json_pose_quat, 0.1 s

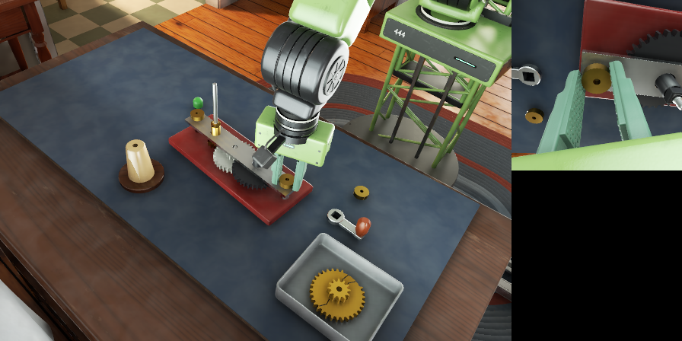R 906 131 66, -1 0 -100, 39 -92 0, 27. Camera 1302 413 606, -51 -46 -73, -71 71 5
{"arm": {"position": [0.906, 0.131, 0.066], "rotation": [0.001, -0.980, -0.199, 0.003], "gripper": 0.027}}

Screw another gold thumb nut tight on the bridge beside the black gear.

{"arm": {"gripper": 0.037}}
